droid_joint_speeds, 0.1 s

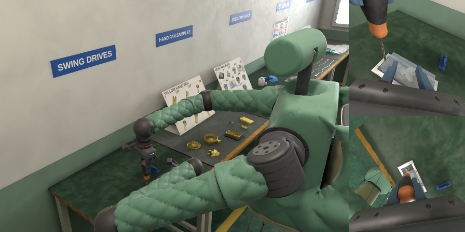R joints 70 29 -80 114 -106 96 19, 643 14 177, -1 1 -100, 89 -45 -1, 29. L joints 62 22 -103 120 3 -103 -74, 620 -56 65, 81 11 -57, 14 -99 0, 48. Torso joints 737. Base. Camera 14 1001 1022, 39 -80 -45, -90 -44 0

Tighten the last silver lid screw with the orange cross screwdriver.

[-0.18, -0.03, 0.21, -0.01, -0.11, 0.18, 2.06, 1.00, 0.00, 0.00, 0.00, 0.00, 0.00, 0.00, 0.00, 0.56, 0.000, 0.000, 0.000, 0.00]
